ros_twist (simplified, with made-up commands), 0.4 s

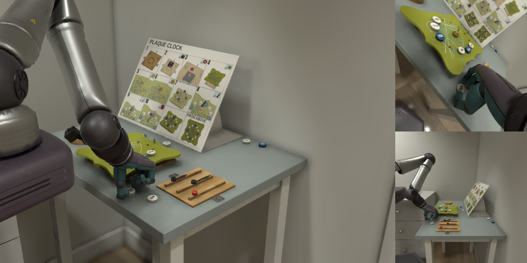R 352 -9 -2, 0 0 -100, 98 18 0, 10, tips 17 28 106, 18 63 107, 7 44 73, -10 40 65, -22 39 59. Base. Camera -263 -646 507, 75 55 -37, 59 -81 2

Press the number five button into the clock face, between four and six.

twist: {linear: {x: 0.001, y: 0.003, z: 0.045}, angular: {x: 0.00, y: 0.00, z: 0.00}}
gripper: {position: 0.000}
thumb: {thumb_x: 0.005, thumb_y: 0.022, thumb_z: -0.009}
index: {index_x: 0.005, index_y: -0.023, index_z: -0.010}
middle: {middle_x: 0.000, middle_y: 0.000, middle_z: -0.007}
ring: {ring_x: 0.000, ring_y: -0.001, ring_z: -0.009}
little: {little_x: 0.001, little_y: 0.002, little_z: -0.007}
cmd_vel: {linear: {x: 0.000, y: 0.000}, angular: {z: 0.000}}
